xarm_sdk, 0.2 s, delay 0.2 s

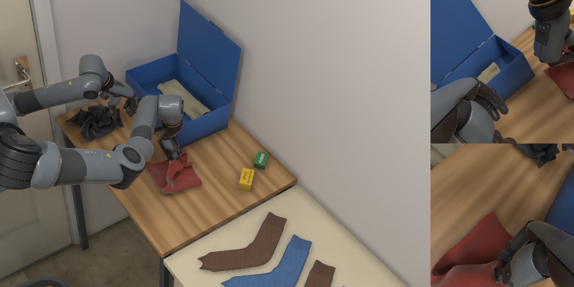R 605 -18 863, 10 -56 -82, 2 82 -57, 0, tips 16 37 125, 24 52 125, 6 52 126, -13 50 122. L 522 189 942, -10 -1 -100, -100 0 10, 37, tips 16 -20 123, 26 -73 125, 6 -73 125, -15 -73 121. Base. Camera -69 -1134 2242, 42 57 -70, 84 -54 7
right.set_servo_cartesian([605.3, -18.0, 863.3, -145.4, 5.5, -177.5])
right.set_gripper_position(0)
right.move_thumb(16.4, 36.9, 124.9)
right.move_index(23.9, 52.3, 125.5)
right.move_middle(5.6, 52.3, 125.5)
right.move_ring(-12.8, 49.7, 121.7)
left.set_servo_cartesian([522.4, 189.0, 942.2, 174.5, -0.5, -90.0])
left.set_gripper_position(324)
left.move_thumb(16.3, -20.1, 123.4)
left.move_index(25.9, -73.1, 124.7)
left.move_middle(5.6, -73.2, 124.9)
left.move_ring(-14.9, -73.0, 121.1)
base.move(0.0, 0.0, 0.0)

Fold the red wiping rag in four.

right.set_servo_cartesian([605.6, -22.7, 866.9, -145.4, 5.5, -177.5])
right.set_gripper_position(392)
right.move_thumb(16.5, 16.6, 123.4)
right.move_index(26.0, 76.5, 124.5)
right.move_middle(5.6, 76.2, 124.1)
right.move_ring(-15.1, 74.6, 121.2)
left.set_servo_cartesian([522.4, 188.7, 942.3, 174.5, -0.5, -90.0])
left.set_gripper_position(326)
left.move_index(25.6, -73.1, 124.7)
left.move_ring(-14.6, -72.3, 121.9)
base.move(-0.2, 0.0, 0.0)
